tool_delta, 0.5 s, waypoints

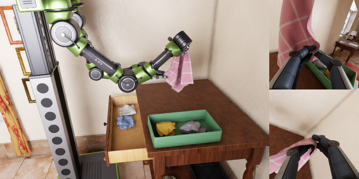R 281 319 1223, 45 14 88, 62 -77 -19, 0, tips 0 -4 145, 12 3 147, -12 3 147. L 174 506 1218, 80 2 -60, -59 -7 -80, 0, tips 0 4 145, 12 -3 147, -12 -3 147. Base. Camera 1542, -2 43 90, 100 5 0

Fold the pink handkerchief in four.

R491487502506505473500t500531479i500473483m500474484 L509506464513482495500t500469478i500527483m500525484 B499500500
